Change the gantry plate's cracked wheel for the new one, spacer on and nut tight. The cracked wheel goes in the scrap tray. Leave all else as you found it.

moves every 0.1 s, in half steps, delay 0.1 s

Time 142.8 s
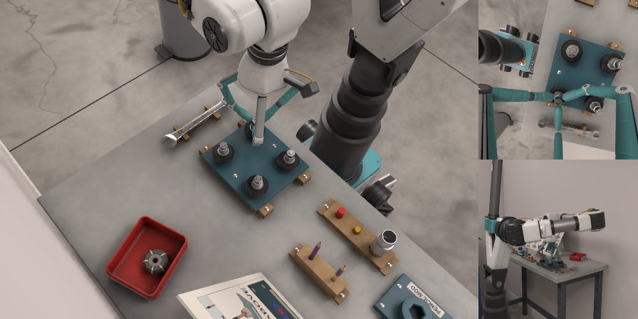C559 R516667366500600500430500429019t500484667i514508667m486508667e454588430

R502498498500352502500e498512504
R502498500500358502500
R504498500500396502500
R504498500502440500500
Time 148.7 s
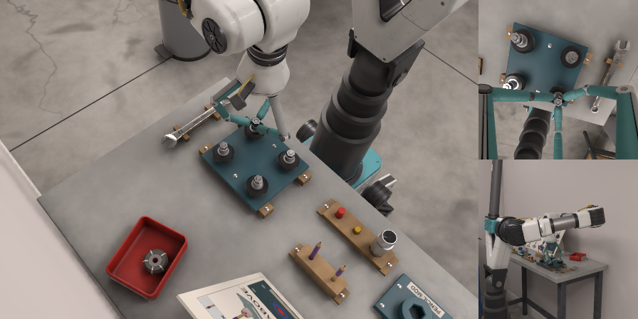C559 R516668366500600500426500568020t500484668i514508667m486508668e455584430

R502498500500350500500
R504498500500350500500
R504498500500350500500e496516506
R502498498500350500500
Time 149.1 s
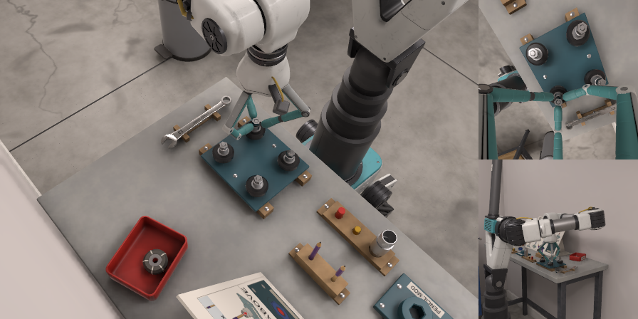C559 R516668367500600500400500502020t500484668i514508667m486508668e455586430

R502498498500352502500
R502498500500352502500e498514504
R502500500500350500500
R502498500500350500500
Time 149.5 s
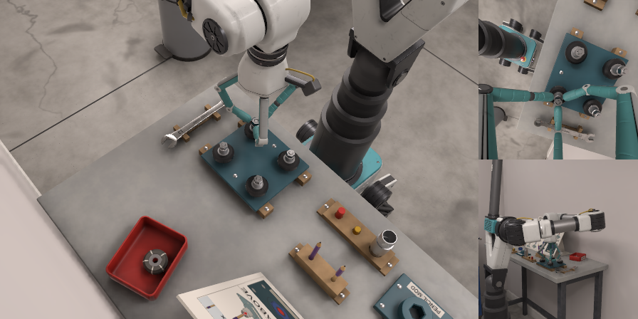C559 R516668366500600500430500429020t500484668i514508667m486508668e455588429

R504498500500350500500e495514508
R504498500500358500500
R504498500500396500500
hold
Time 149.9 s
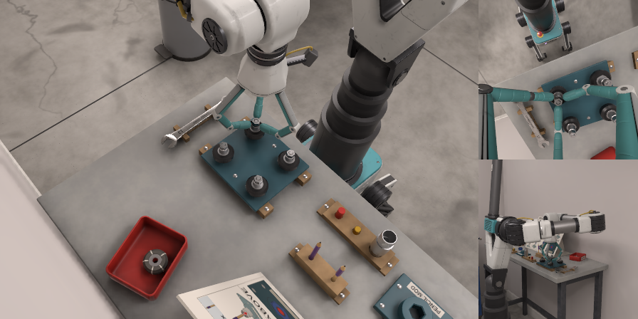C559 R516668367500600500499500400020t500484668i514508667m486508668e454591430

R502498498500476502500
Rt500503500i498499500m503499500
Rt500505500i496498500m505498500
R502498500500500500500t500505500i496498500m505498500
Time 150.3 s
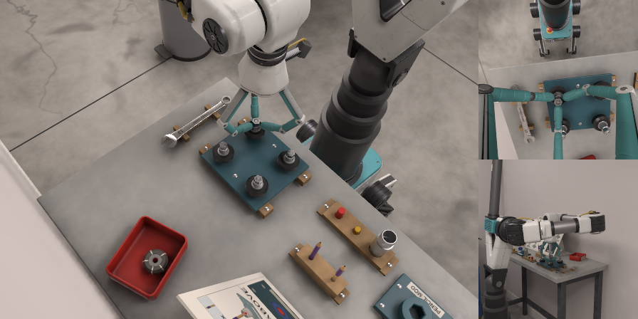C559 R516668366500600500510500400014t500487668i512507667m488507668e454591429

Rt500505500i496497500m504497500
Rt500500499i496497500m500499499
Rt500502498i498499499m502498498
Rt500505497i496497497m505497497
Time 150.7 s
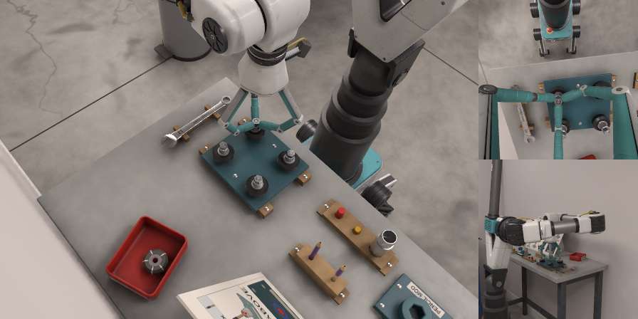C559 R516668366500600500510500400010t500488668i510506668m490506667e454591430

Rt500506497i495498497m506497497
hold
Ri495497497
Rm505496497
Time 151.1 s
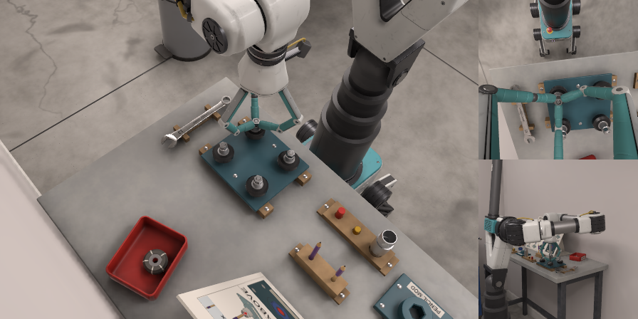C559 R516668366500600500510500400009t500489667i510506667m491506667e454591430

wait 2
R504498498500546500500
R504498498500592500500e500492504
R504498498500630500500t500505497i494497497m506496497
R504498500500642500500
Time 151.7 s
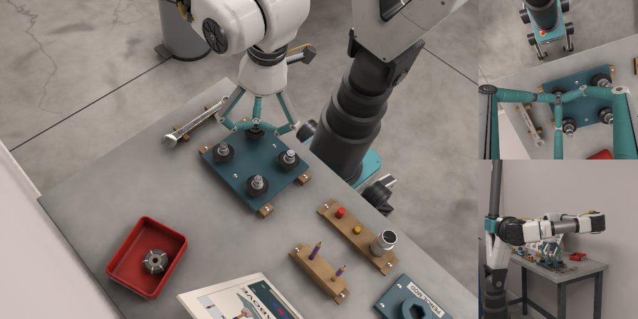C559 R516668366500600500473500404009t500489667i510505667m491506667e454590429

R502498500500646500500t500506496i493497496m506496496e502488504
R502498500500648500500m507495496
R502498500500650500500
R502498498500650500500t500506497e500488506
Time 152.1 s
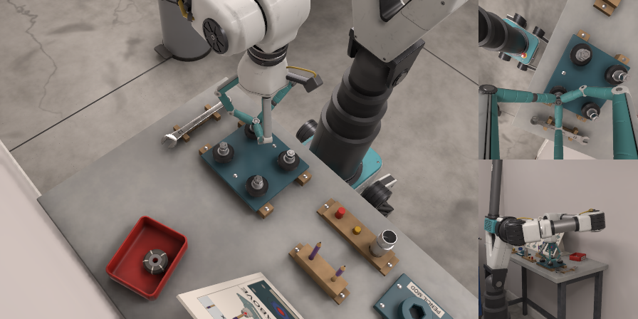C559 R516668367500600500407500463008t500490667i509505667m491506667e455588429

R502498498500650500500
R502498498500650500500e502486504
R502498498500650500500
R502498500500650500500e502486506
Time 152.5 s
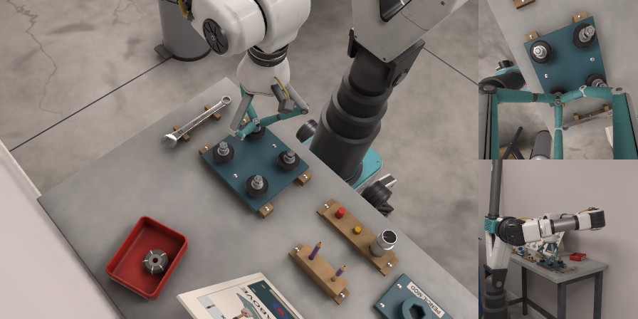C559 R516668366500600500406500533008t500489667i509505667m491506667e455586429

R502498500500650500500
R502500498500650500500e502482506
R502500498500650500500
R502498498500650500500
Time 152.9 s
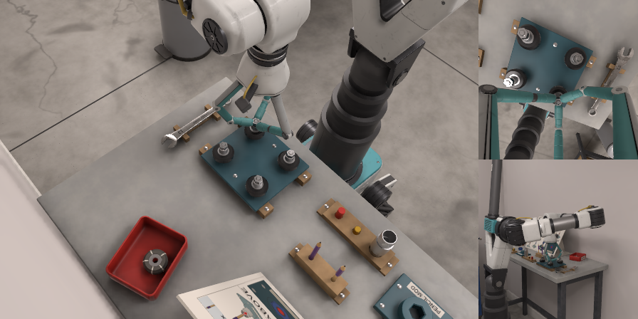C559 R516668366500600500470500595008t500490667i509505666m491506667e455583429

R502498500500650500500e504482504
R502500500500650500500
R502500500500650500500
R502500500500650500500
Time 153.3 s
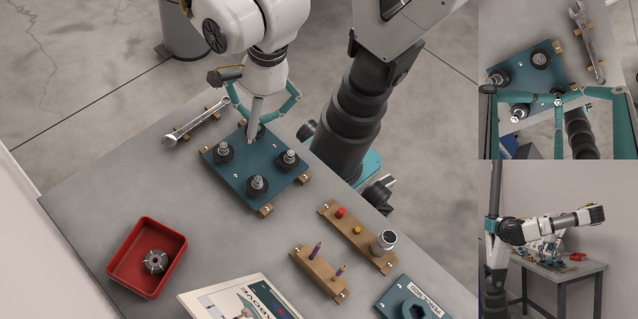C559 R516668366500600500549500587008t500490667i509505666m492506666e456580429

R502500500500648500500m505494497e504482504
R502500500500648500500
R502500500500650500500
R502500500500650500500e506476504
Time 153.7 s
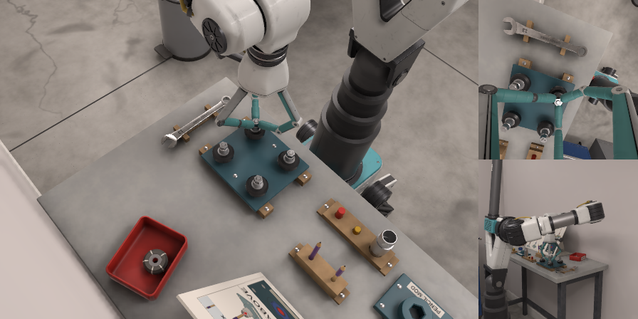C559 R516668366500600500594500534008t500490667i509505666m491506666e457577429

R502500500500650500500
R502498500500642500500t500505497i495498497m504496498
R502500500500604500500t500501499i498499499m502498499
R502500500500554500500t500499500i501500500m500500501
